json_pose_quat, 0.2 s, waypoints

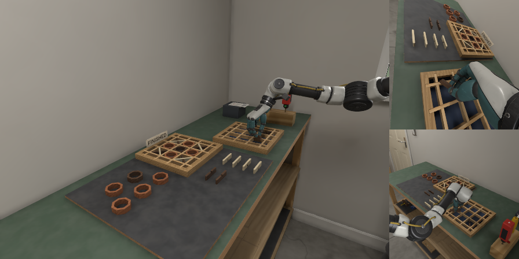R 482 -531 57, -6 14 -99, 96 28 -2, 1, tips 15 40 124, 21 57 124, 3 55 124, -10 40 66, -21 39 59. Base. Camera 769 443 469, 0 -93 -36, -100 1 -2
{"arm": {"position": [0.482, -0.531, 0.057], "rotation": [0.066, -0.599, -0.797, -0.040], "gripper": 0.001, "thumb": [0.015, 0.040, 0.124], "index": [0.021, 0.057, 0.124], "middle": [0.003, 0.055, 0.124], "ring": [-0.010, 0.040, 0.066], "little": [-0.021, 0.039, 0.059]}, "base": [0.000, 0.000, 0.000]}

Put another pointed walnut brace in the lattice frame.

{"arm": {"position": [0.482, -0.532, 0.054], "rotation": [0.064, -0.596, -0.800, -0.038], "gripper": 0.000, "thumb": [0.016, 0.056, 0.118], "index": [0.020, 0.049, 0.122], "middle": [0.004, 0.049, 0.121], "little": [-0.021, 0.040, 0.059]}}
